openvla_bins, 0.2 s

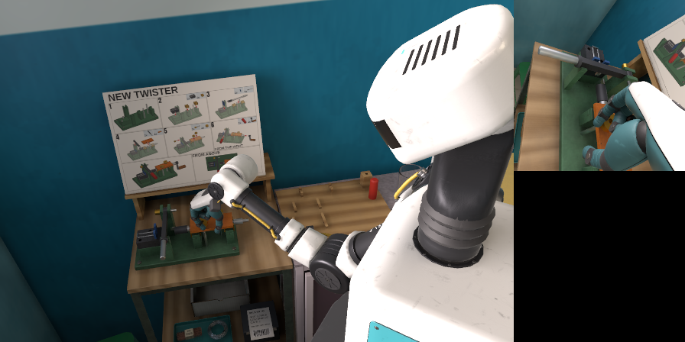R -130 152 1164, 7 81 59, -93 -16 34, 17, tips 15 22 124, 17 64 124, 6 44 74, -10 40 66, -22 39 59. Base. Camera 911, -7 -81 -59

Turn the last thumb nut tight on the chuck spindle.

124 125 133 128 128 128 61 128 128 128 128 131 128 128 128 128 128 128 128 128 128 128 128 128 128
